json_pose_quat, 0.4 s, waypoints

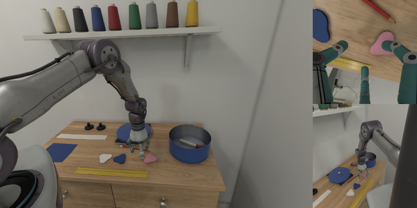R 438 138 49, -1 0 -100, 59 -81 0, 59, tips 0 -37 123, 32 18 123, -31 18 123. Camera 184 -310 494, 57 72 -39, 77 -63 -3
{"arm": {"position": [0.438, 0.138, 0.049], "rotation": [0.001, 0.951, 0.310, -0.005], "gripper": 0.059, "thumb": [0.000, -0.037, 0.123], "index": [0.032, 0.018, 0.123], "middle": [-0.031, 0.018, 0.123]}}

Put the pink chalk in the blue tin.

{"arm": {"position": [0.471, 0.119, 0.047], "rotation": [-0.001, 0.947, 0.322, -0.002], "gripper": 0.060}}
